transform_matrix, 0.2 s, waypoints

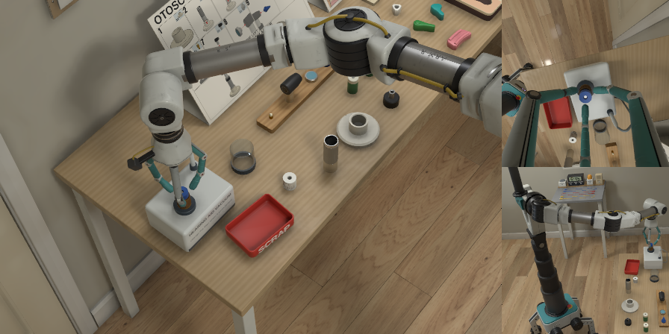R 665 -337 918, 0 1 -100, 19 -98 -1, 37, tips 0 -25 200, 22 12 199, -22 12 199. Base. Camera 362 588 2350, 9 -57 -82, -99 -8 -6
matrix: 0.981 0.194 -0.001 0.665 0.194 -0.981 0.006 -0.337 0.000 -0.006 -1.000 0.918; gripper: 0.037; thumb: 0.000 -0.025 0.200; index: 0.022 0.012 0.199; middle: -0.022 0.012 0.199
base: 0.000 0.000 0.000

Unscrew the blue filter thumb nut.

matrix: 0.892 -0.451 0.002 0.664 -0.451 -0.892 0.006 -0.337 -0.001 -0.006 -1.000 0.919; thumb: 0.000 -0.024 0.199; index: 0.022 0.013 0.199; middle: -0.021 0.013 0.199
